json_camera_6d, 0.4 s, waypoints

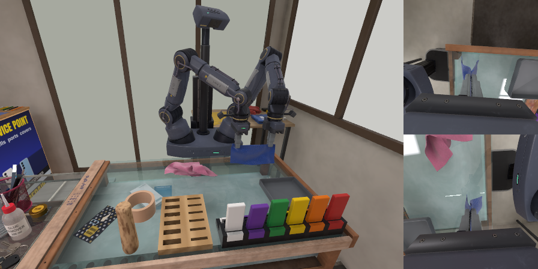R 165 49 867, -2 92 40, -11 -40 91, 3. L 324 44 884, -2 92 39, 11 39 -91, 3. Base. Camera 1405, 2 -92 -40
{"right": {"position": [0.165, 0.049, 0.867], "rotation": [-0.993, 0.030, -0.111, -0.113, -0.397, 0.911], "gripper": 0.003}, "left": {"position": [0.324, 0.044, 0.884], "rotation": [0.993, -0.028, 0.112, 0.114, 0.393, -0.913], "gripper": 0.003}, "base": [0.000, 0.000, 0.000]}

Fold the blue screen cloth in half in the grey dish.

{"right": {"position": [0.164, 0.028, 0.872], "rotation": [-0.993, 0.028, -0.112, -0.114, -0.399, 0.910], "gripper": 0.004}, "left": {"position": [0.324, 0.023, 0.889], "rotation": [0.993, -0.029, 0.111, 0.113, 0.397, -0.911], "gripper": 0.004}, "base": [0.000, 0.000, 0.000]}
